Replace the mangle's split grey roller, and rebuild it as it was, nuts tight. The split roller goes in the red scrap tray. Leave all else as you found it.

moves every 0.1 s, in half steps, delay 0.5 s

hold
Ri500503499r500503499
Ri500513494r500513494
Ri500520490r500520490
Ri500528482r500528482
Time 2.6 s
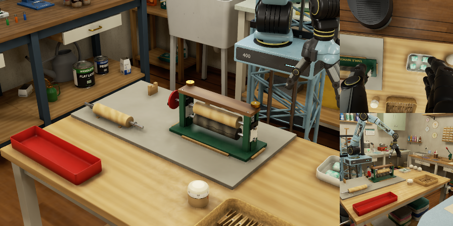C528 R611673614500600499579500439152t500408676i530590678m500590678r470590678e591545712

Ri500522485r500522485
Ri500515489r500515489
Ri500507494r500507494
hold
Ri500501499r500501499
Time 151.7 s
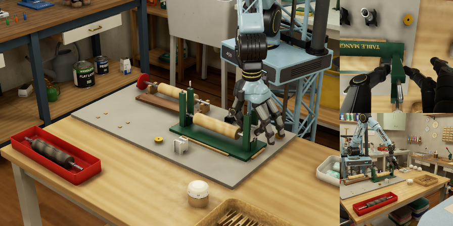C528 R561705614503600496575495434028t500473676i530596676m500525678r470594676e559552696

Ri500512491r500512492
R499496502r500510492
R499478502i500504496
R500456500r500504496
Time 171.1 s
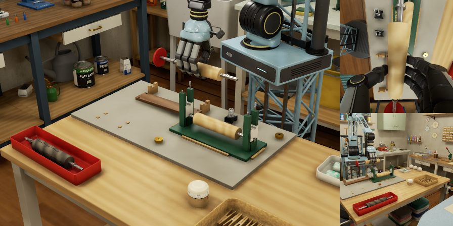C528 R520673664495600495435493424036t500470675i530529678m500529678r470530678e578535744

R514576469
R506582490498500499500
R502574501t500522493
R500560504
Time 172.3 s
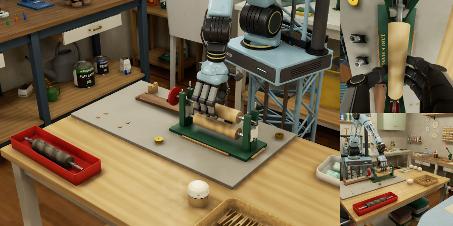C528 R532699639496600495435493424036t500469675i530529678m500529678r470529678e557544716

R500504500
R500510500
R500510500
R500510500
R502510501
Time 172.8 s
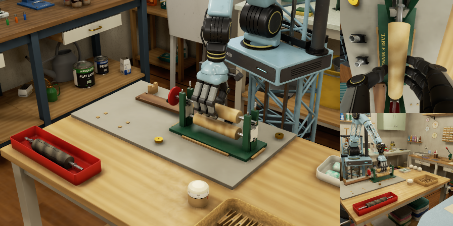C528 R532699639496600495435493424036t500469675i530529678m500529678r470529678e557544716

R501506503
hold
hold
hold
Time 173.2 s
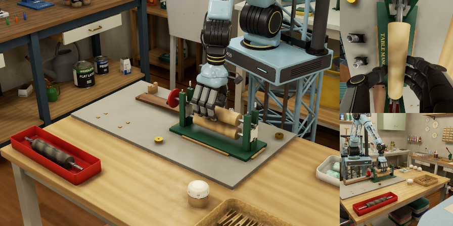C528 R532702639496600495435494424036t500469675i530529678m500529678r470529678e556545714

R500500500t500515495i500492498m500491498r500491498
Rt500505498i500497499m500497499r500497499
Rt500499500i500501500m500501500r500501500
hold
Ri500501500m500501500r500501500
Rt500499500i500501500m500501500r500501500
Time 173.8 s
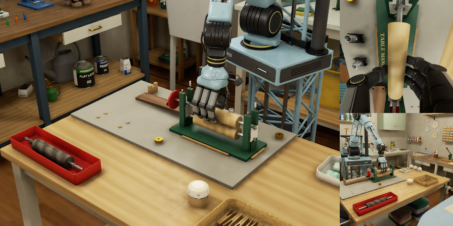C528 R532704639496600495435494424036t500469675i530529678m500529678r470529678e555546713

Rt500497500i500503500m500503500r500503500
Rt500493500i500507500m500507500r500507500
Rt500492500i500507500m500507500
Rt500494500
Rt500497500
hold
R500498500
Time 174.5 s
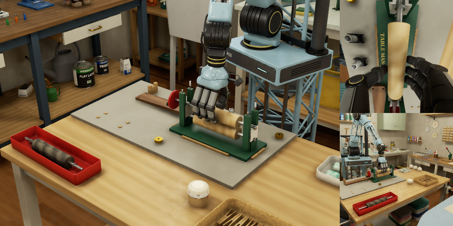C528 R532704639496600495435494424045t500465676i530533678m500533678r470534678e555546713

R500482500
R500464500
R501448503
R502444501503500497500
R500458500507500494500
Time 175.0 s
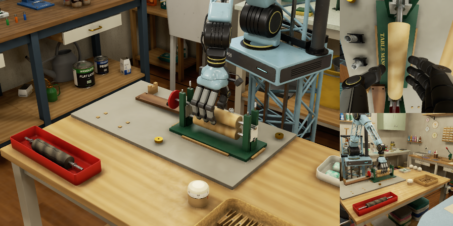C528 R532704639496600495435494424055t500460676i530538678m500538678r470538678e555546713

R496476499507500492500
hold
hold
R502500501
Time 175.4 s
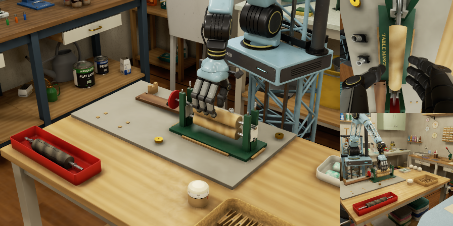C528 R532695639496600496435494424055t500460676i530538678m500538678r470538678e558544717

hold
Ri500501500r500501500
Rt500492503i500512502m500508502r500514503
Rt500475505i500537502m500524504r500535503
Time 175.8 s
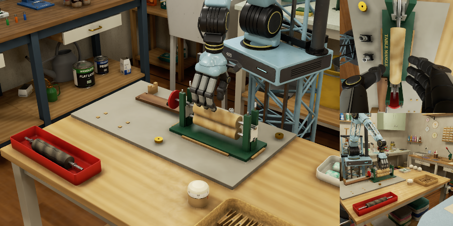C528 R532691639500600499435499424055t500460676i530538678m500539678r470538678e558543719

Rt500459503i500566492m500541502r500569489
Rt500456498i500572477m500543498r500566481
Ri500549478m500530496r500550478
Rr500520488
Rt500492497i500509493r500511491
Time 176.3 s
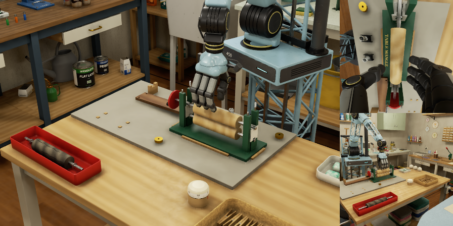C528 R532691639500600499435499424063t500456677i530545679m500542679r470545680e558543719

hold
R500496500t500499499m500499499
R504480501500494500500t500504500m500495500
R509464504500488500500t500507500i500501499m500492500
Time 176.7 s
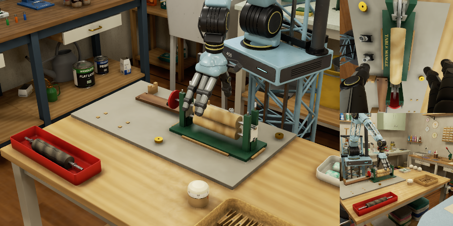C528 R532691639500600499435499424151t500413678i530619662m500588679r470618663e558543719

R518462509500478500500t500510500m500490500
R524470511500470500500t500511499m500490499
R526478510500466500500t500509499m500490499
R528484511502464501500t500507500m500490500
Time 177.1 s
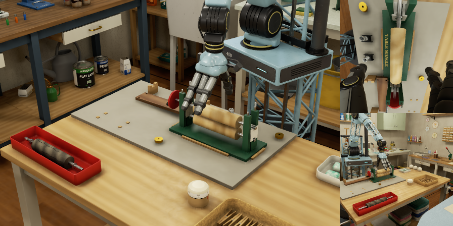C528 R532690639500600499435499424152t500409676i530624658m500589678r470619662e559543720

R528488511503464499500t500506500m500489500
R528488511501464498500t500506500m500489500
R528490511500466500500t500507500m500488500
R528492511500466500500t500508500m500489500
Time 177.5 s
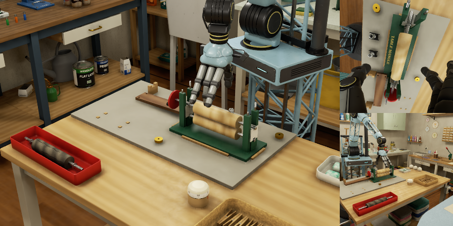C528 R537682641499600499453499412129t500422676i530624657m500575678r470619662e564540726

R528492511501464498500t500508500m500488500
R528494511501464498500t500508500m500488500
R527496513500466500500t500509500m500488500
R528498511500466500500t500509500m500488500
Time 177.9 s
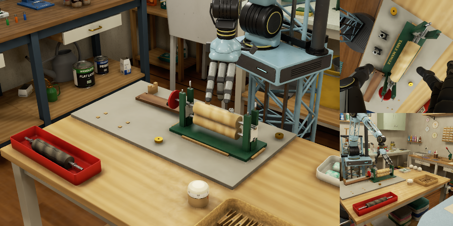C528 R542680643500600500475499403112t500428676i530624657m500564678r470619662e567539729

R528500511500464500500t500510500m500488500
R528502511501464498500t500509500m500488500
R527504513501464498500t500509500m500488500
R525508512500466500500t500509500m500495500
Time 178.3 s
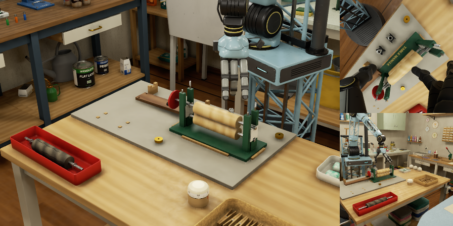C528 R548679645500600500502500400090t500436676i530625657m500550678r470619662e570537732

R528512511500466500500t500511500m500495500
R530518511500464500500t500512500m500497500
R528526511500464500500t500512499
R528534511500466500500t500512499
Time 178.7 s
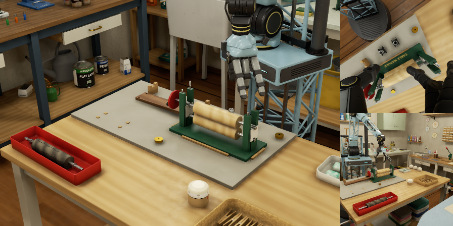C528 R554679647500600500528500404066t500446676i530625657m500536678r470619662e573536734

R528550511501466498500t500504499i500499501m500494499r500505495
R526564510501468498500t500514496i500495504m500476492r500503498
R518578509500474500500t500501500i500501500m500501500r500506495
R513580505500482500500t500503501
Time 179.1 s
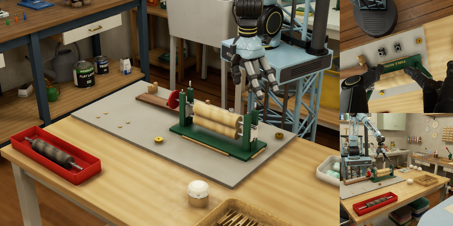C528 R561683650499600500555500417046t500459676i530625657m500529678r470619662e575536735

R509570504498490499500
R503552503
R501526503
R500508500
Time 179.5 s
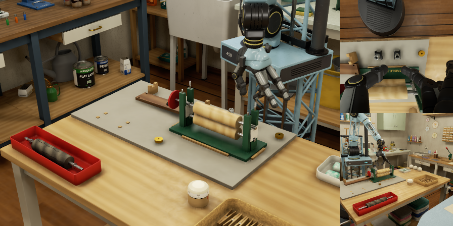C528 R566696652500600500573500432022t500470674i530622659m500515674r470621660e568539726

hold
hold
hold
hold
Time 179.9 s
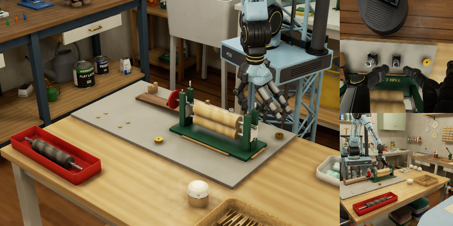C528 R568708653500600500576500435036t500469676i530625657m500528678r470624657e562542718

R499522502
R499544502
R498552499502500501500
R500546500
R502534501
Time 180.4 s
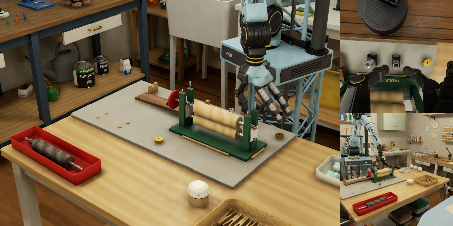C528 R568708653500600499576499435036t500469676i530625657m500528678r470624657e562543717

R499524502
R499512502
hold
hold
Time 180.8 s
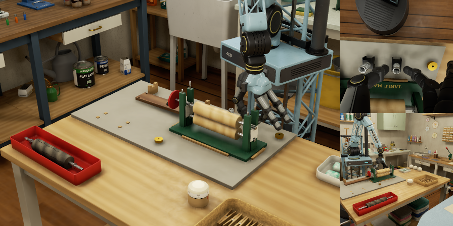C528 R567717653500600500576500435036t500469676i530625657m500528678r470625657e559546710

hold
Rt500504500m500497500
R501498498t500505500m500496500
Rt500505500m500496500
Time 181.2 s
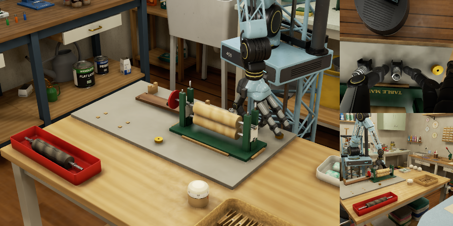C528 R567721653500600500576500435036t500469676i530625657m500529678r470625657e558549704

Rt500505500m500496500
Rt500505500m500496500
Rt500501500m500499500
Rt500505498i500497502m500492497r500499501
Rt500510496i500493506m500484494r500495504
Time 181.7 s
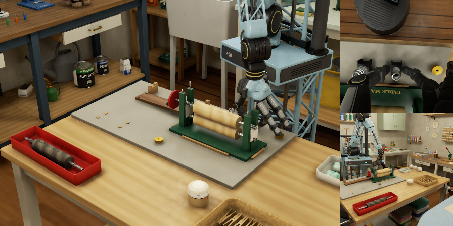C528 R568721652500600500576500435030t500472676i530625657m500526678r470625657e558549704

Rt500513495i500493506m500479492r500491508
Ri500492506m500480493
R500492500t500513496i500492506r500492506
R500480500498500499500i500492506r500492506
R500458500i500492505r500492506
R498432499i500492505r500492505
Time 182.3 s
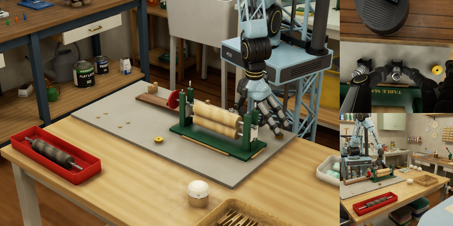C528 R568721652500600500576500435024t500476676i530621660m500523677r470621660e558549704

R499414491i500492505r500496503
R498404482i500492505
R494402470i500492504r500498501
R492404460i500494503r500501500
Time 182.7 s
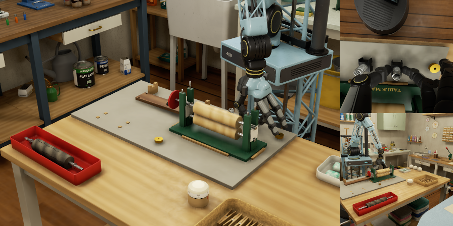C528 R568718652500600499576500435024t500476675i530612667m500523677r470612667e558548706

R490412447
R488420436i500496502
R486430424
R485438415
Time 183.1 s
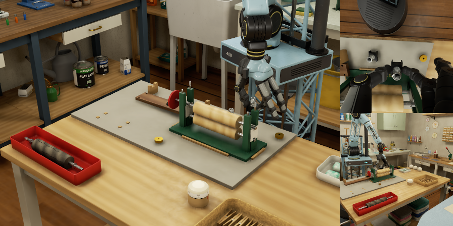C528 R567697649500600499576500435024t500476676i530601674m500523677r470606671e566540724

R485448411
R484456408
R485486421
R491532445
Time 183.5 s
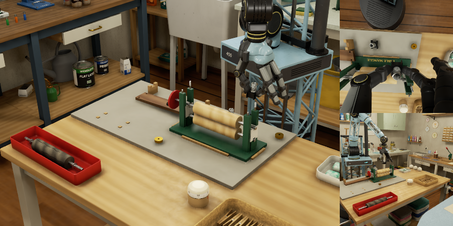C528 R565681638500600499576500435024t500476676i530596676m500523677r470606671e569538728

R494560470
R497560490
R500540500
R501516503
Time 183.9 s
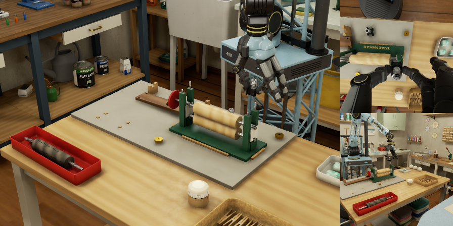C528 R561671618500600500576500435024t500476676i530595676m500523677r470607671e561543717

hold
R499500502500502500500
R499500502
R500500500500500500500
